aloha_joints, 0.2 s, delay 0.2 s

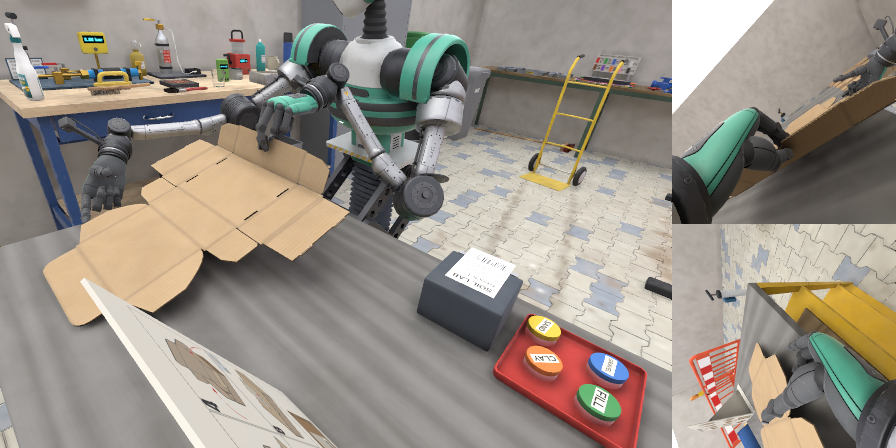R joints 60 13 -10 40 73 -63 72, 733 -131 63, 25 97 6, 51 -8 -85, 72, tips 15 -12 123, 15 105 124, 6 44 74, -10 40 66, -21 39 59. L joints 38 21 -48 142 -15 -105 47, 437 54 170, 47 2 -88, -88 -2 -48, 0, tips 15 -42 124, 23 -54 126, 8 -54 125, -10 -42 56, -22 -42 51. Torso joints 238. Base. Camera 871 670 409, -64 -59 -49, -70 71 7
[0.662, 0.364, -0.839, 2.483, -0.261, -1.830, 0.812, 0.00, 0.015, -0.042, 0.124, 0.023, -0.054, 0.126, 0.008, -0.054, 0.125, -0.010, -0.042, 0.056, -0.022, -0.042, 0.051, 1.039, 0.222, -0.176, 0.704, 1.281, -1.101, 1.254, 0.75, 0.015, -0.012, 0.123, 0.015, 0.105, 0.124, 0.006, 0.044, 0.074, -0.010, 0.040, 0.066, -0.021, 0.039, 0.059, 0.238, 0.000, 0.000, 0.000]

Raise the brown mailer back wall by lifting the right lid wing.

[0.660, 0.366, -0.840, 2.484, -0.264, -1.828, 0.814, 0.00, 0.018, -0.068, 0.111, 0.020, -0.039, 0.119, 0.005, -0.041, 0.118, -0.011, -0.042, 0.056, -0.021, -0.042, 0.051, 0.980, 0.205, -0.195, 0.817, 1.248, -1.079, 1.333, 0.75, 0.015, -0.013, 0.122, 0.015, 0.105, 0.124, 0.006, 0.044, 0.074, -0.010, 0.040, 0.066, -0.022, 0.040, 0.059, 0.238, 0.000, 0.000, 0.000]
